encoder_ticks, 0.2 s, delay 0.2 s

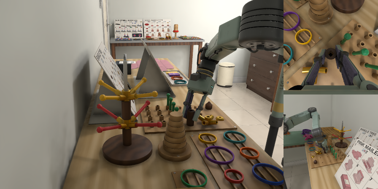R joints 0 108 101 134 102 96 -148, 495 -283 40, 51 12 -85, 23 -97 0, 27. Torso joints 614. Base. Camera 1105 224 399, -57 -75 -34, -80 60 0
2052,3280,3195,3578,3205,3143,368,27,614,0,0,2048

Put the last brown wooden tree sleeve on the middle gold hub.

2042,3293,3169,3579,3182,3149,380,0,614,0,0,2048
